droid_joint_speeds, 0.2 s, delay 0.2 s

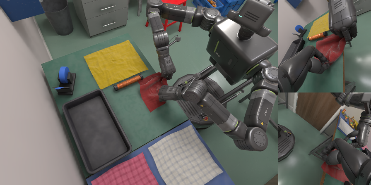R joints 101 47 -75 115 106 -67 -25, 446 -80 813, 0 0 -100, -1 100 0, 0, tips 16 46 122, 24 49 125, 6 55 128, -10 43 56, -22 42 51. L joints 100 36 -71 105 81 -70 12, 541 41 829, 0 0 -100, -55 84 0, 0, tips 18 -36 125, 21 -50 126, 7 -45 124, -10 -43 56, -22 -42 51. Torso joints 110. Base. Camera 892 291 1644, -27 -37 -89, -87 48 7

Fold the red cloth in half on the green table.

[-0.02, 0.03, 0.00, 0.06, -0.02, 0.02, 0.03, 1.00, 0.000, 0.000, 0.000, 0.000, 0.000, 0.000, 0.000, 0.000, 0.000, 0.000, 0.000, 0.000, 0.000, 0.000, 0.000, 0.00, 0.01, 0.00, 0.04, -0.01, 0.00, 0.03, 1.00, 0.000, 0.000, 0.000, 0.000, 0.000, 0.000, 0.000, 0.000, 0.000, 0.000, 0.000, 0.000, 0.000, 0.000, 0.000, 0.000, 0.000, 0.000, 0.00]
